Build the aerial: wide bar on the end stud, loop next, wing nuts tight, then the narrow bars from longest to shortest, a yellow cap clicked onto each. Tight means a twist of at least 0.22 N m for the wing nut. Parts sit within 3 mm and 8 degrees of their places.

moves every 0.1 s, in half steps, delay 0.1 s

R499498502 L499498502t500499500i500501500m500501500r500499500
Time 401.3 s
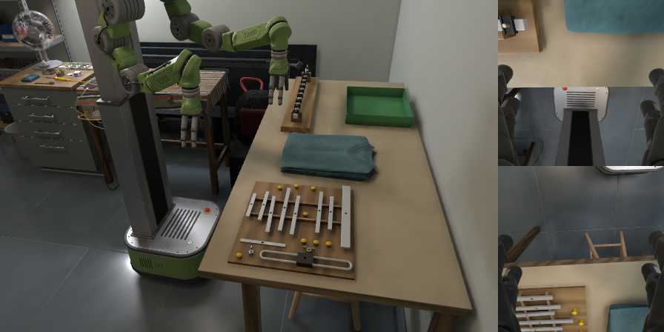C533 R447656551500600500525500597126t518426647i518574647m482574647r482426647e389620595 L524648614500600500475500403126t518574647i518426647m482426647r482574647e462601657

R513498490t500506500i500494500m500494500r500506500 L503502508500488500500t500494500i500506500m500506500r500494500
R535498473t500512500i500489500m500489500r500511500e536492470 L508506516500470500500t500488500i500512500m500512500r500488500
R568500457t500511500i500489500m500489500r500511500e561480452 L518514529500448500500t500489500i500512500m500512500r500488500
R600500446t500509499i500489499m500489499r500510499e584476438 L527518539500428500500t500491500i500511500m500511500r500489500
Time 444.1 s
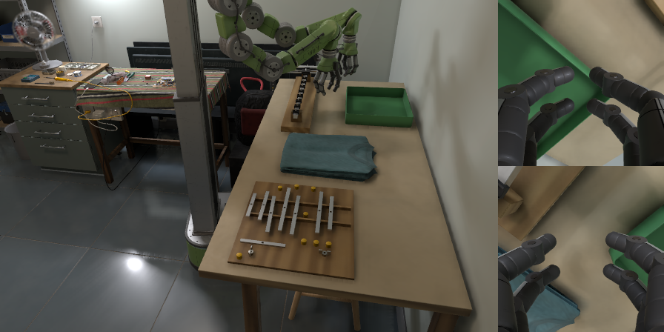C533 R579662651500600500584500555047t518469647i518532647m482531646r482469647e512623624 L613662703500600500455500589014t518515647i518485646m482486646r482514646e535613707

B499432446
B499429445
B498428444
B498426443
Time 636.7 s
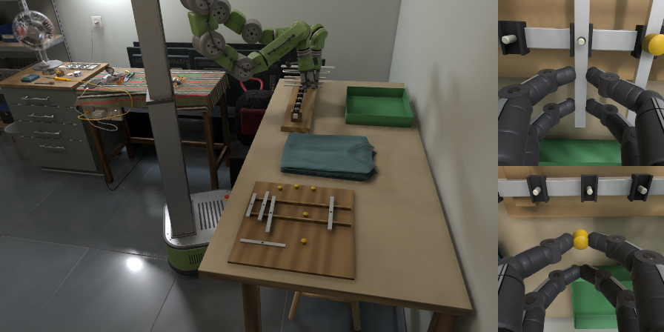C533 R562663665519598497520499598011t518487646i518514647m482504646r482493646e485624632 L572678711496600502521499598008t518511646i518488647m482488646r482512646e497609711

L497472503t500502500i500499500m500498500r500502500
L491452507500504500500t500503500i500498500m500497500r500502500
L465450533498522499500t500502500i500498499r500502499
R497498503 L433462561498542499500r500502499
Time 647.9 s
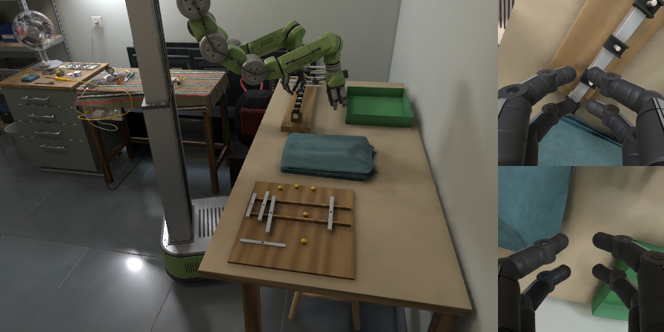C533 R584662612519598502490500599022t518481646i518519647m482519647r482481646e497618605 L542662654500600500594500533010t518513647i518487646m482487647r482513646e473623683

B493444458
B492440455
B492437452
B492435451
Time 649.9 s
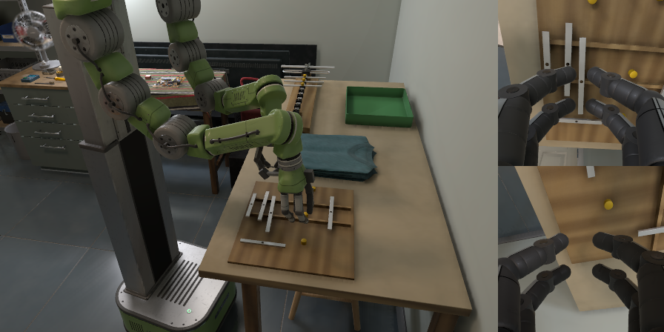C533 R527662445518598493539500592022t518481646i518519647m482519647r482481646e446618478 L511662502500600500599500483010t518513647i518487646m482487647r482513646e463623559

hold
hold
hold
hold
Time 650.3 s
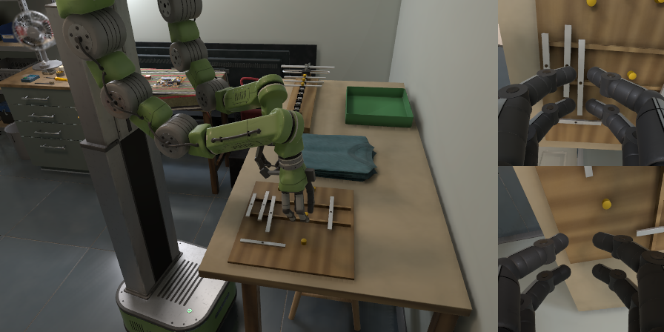C533 R528662446518598492539500592022t518481646i518519647m482519647r482481646e446618478 L511662503500600500599500483010t518513647i518487646m482487647r482513646e463623559

hold
hold
L499526497
L498556490
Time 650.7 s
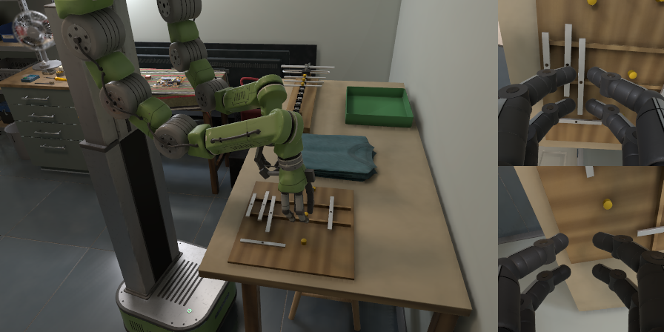C533 R527662446518598492539500592022t518481646i518519647m482519647r482481646e446618478 L511663502500600500599500483010t518513647i518487646m482487647r482513646e463623559

L495588481
L497606475
L496606479
L496594488
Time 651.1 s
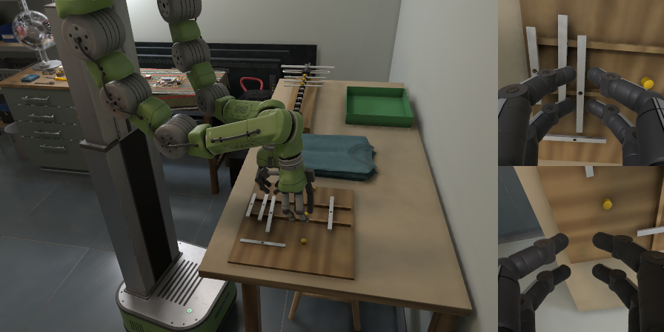C533 R527662446518598492539500592022t518481646i518519647m482519647r482481646e446618478 L511679499500600501599501483010t518513647i518487646m482487647r482513646e463627558

L497568497
L497542501
L497520501
hold
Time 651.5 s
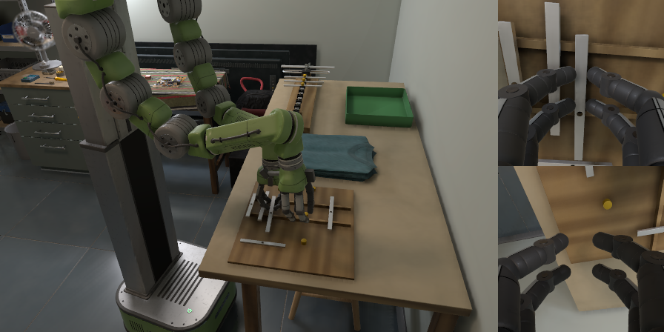C533 R527662446518598492539500592022t518481646i518519647m482519647r482481646e446618478 L511694497500600501599500483010t518513647i518487646m482487647r482513646e463628558

hold
hold
L506500500
L513500499
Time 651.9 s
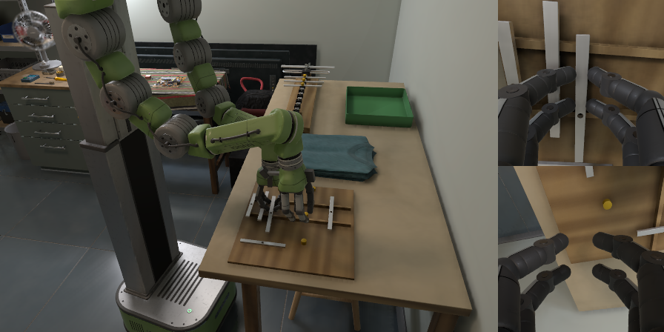C533 R527662446518598492539500592022t518481646i518519647m482519647r482481646e446618478 L510695497500600500599500483010t518513647i518487646m482487647r482513646e462629558

L518498499
L513498499
L509498499
hold
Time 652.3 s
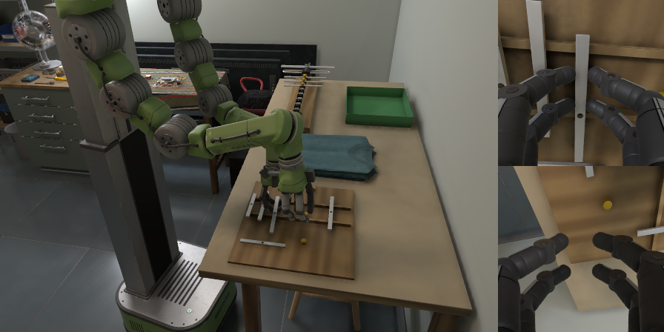C533 R527662446518598492539500592022t518481646i518519647m482519647r482481646e446618478 L514695496500600500599500483011t518513647i518487646m482487647r482513646e464627556

hold
hold
R490498483 L497476497t500504500i500496500m500496500r500504500
R479498463 L495454485
R468498441 L490450450t500503500m500497500r500503500
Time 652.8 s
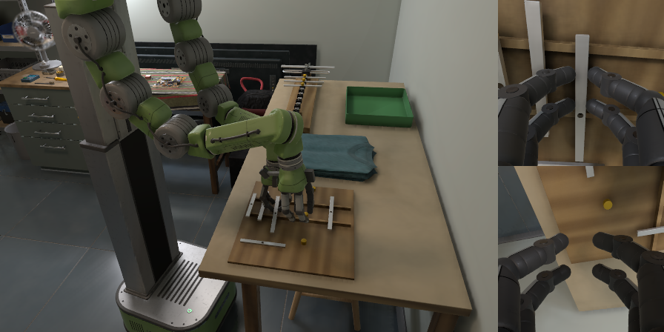C533 R527662445518598492539500592022t518481646i518519647m482519647r482481646e446618478 L514694496500600500599500483012t518514647i518486646m482486647r482514646e465627556

R462498430500498500500 L485462420
R467498434 L485470420500502500500
R476500453 L488480441
R488498478 L493488471
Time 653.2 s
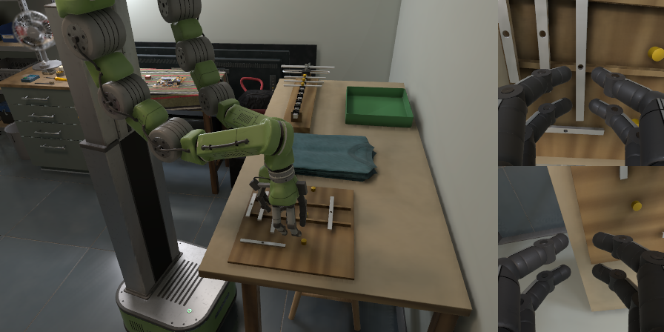C533 R520662432518598493538500593022t518481646i518519647m482519647r482481646e443618473 L512685483500600500599500483018t518517647i518483647m482483647r482517646e467621547

hold
R498496506
hold
L499498502
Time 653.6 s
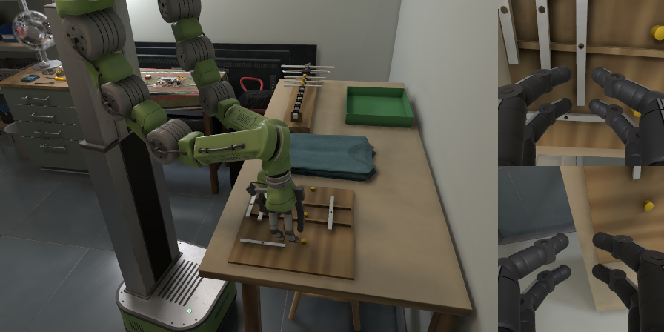C533 R519662428518598493538500593022t518481646i518519647m482519647r482481646e442618472 L511684479500600500598500483018t518517647i518483647m482483647r482517646e468620544

hold
hold
hold
R499498502
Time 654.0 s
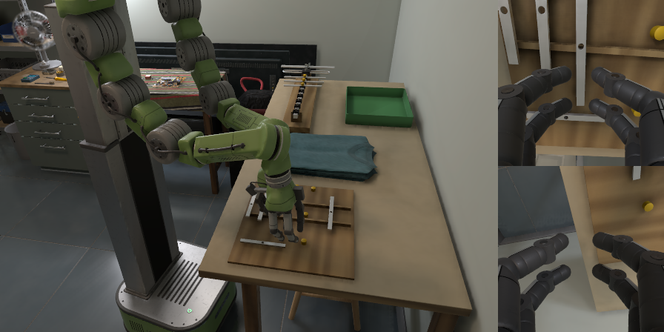C533 R519662428518598493538500592022t518481646i518519647m482519647r482481646e442618472 L511684479500600500598500482018t518517647i518483647m482483647r482517646e468619544

hold
hold
hold
L499516497500498500500
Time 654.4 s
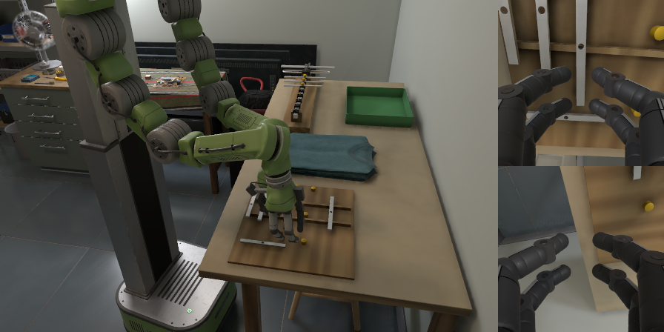C533 R519662428518598493538500592022t518481646i518519647m482519647r482481646e442618471 L511684479500600500598500482018t518517647i518483647m482483647r482517646e468620544

L498534495
L500544496502498501500
L498544499
L499536502
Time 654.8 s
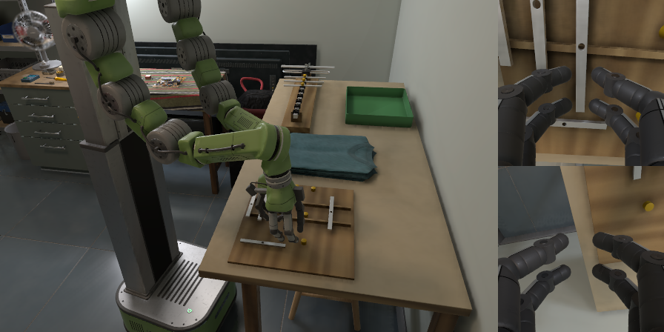C533 R519662428518598493538500592022t518481646i518519647m482519647r482481646e442618471 L511689478500600500599500483018t518517647i518483647m482483647r482517646e469618542

L498526504
L499512502
hold
hold
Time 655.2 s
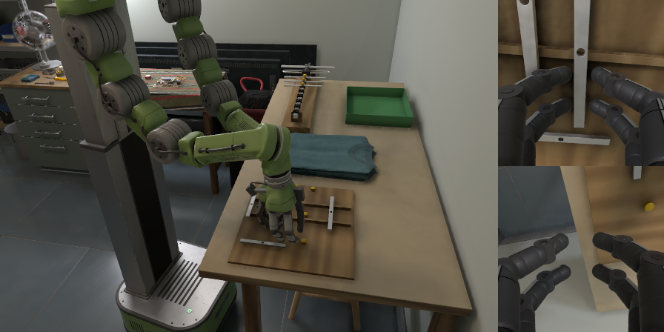C533 R519662428518598493538500592022t518481646i518519647m482519647r482481646e442618471 L511696478499600501599501484018t518517647i518483647m482483647r482517646e470618541

hold
R499496502 Lt500494500i500505500m500505500r500495500
hold
R498494504 Lt500494500i500505500m500506500r500495500
R498494504 Lt500494500i500505500m500506500r500495500
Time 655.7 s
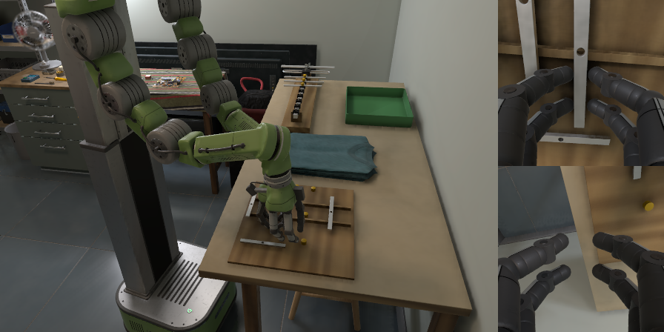C533 R519662428518598493538500592022t518481646i518519647m482519647r482481646e443618471 L511696478500600501599500484011t518513647i518486647m482486647r482514647e470618541

Lt500496498i500504498m500504498r500496498
R499496502 L498498504t500492496i500512495m500512495r500489495
R498494504 Lt500487493i500519491m500519490r500482491
L498494504t500486493i500521490m500520490r500480491
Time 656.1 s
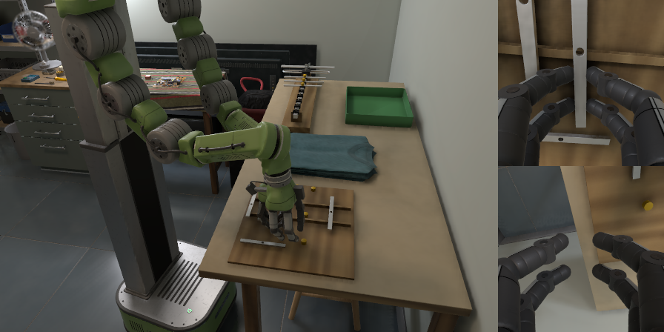C533 R519662428518598493538500593022t518481646i518519647m482519647r482481646e443618471 L511696478500600501599500484008t518511647i518487647m482488647r482512646e470618541

L499474502r500481491
R500500506 L504452506498496499500i500520491
R509514521 L525436523500480500500
R522532542 L548432546502462501500
